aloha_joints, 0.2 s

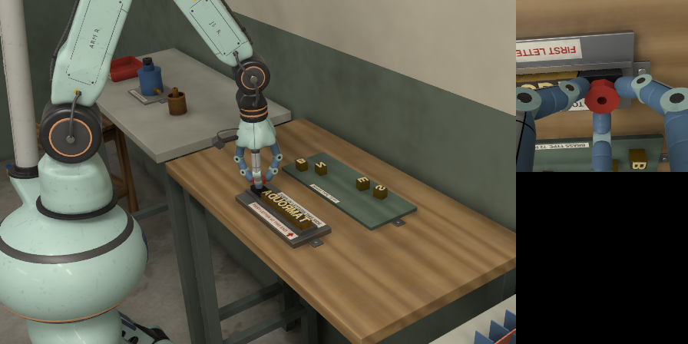R joints 19 13 129 5 30 -79, 327 -116 59, 0 0 -100, 56 83 0, 26, tips 0 -21 147, 19 11 147, -18 10 147. Torso joints 269. Base. Camera -289 -1203 756, 43 76 -48, 85 -53 -8
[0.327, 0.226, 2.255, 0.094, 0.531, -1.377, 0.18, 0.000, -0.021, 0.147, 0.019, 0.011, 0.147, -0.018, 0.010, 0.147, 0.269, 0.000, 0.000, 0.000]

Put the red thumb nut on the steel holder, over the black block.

[0.327, 0.236, 2.257, 0.096, 0.519, -1.380, 0.08, 0.000, -0.014, 0.144, 0.011, 0.005, 0.143, -0.010, 0.005, 0.143, 0.269, 0.000, 0.000, 0.000]
